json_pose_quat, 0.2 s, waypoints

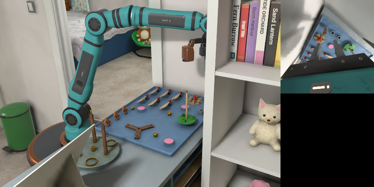R 811 162 975, 0 -1 -100, 69 -72 0, 40. Camera 1266 -1148 1494, -49 76 -42, 85 52 -6
{"arm": {"position": [0.811, 0.162, 0.975], "rotation": [0.003, 0.928, 0.372, -0.002], "gripper": 0.040}}

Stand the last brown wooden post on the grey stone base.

{"arm": {"position": [0.823, 0.182, 0.950], "rotation": [0.001, 0.920, 0.392, 0.000]}}
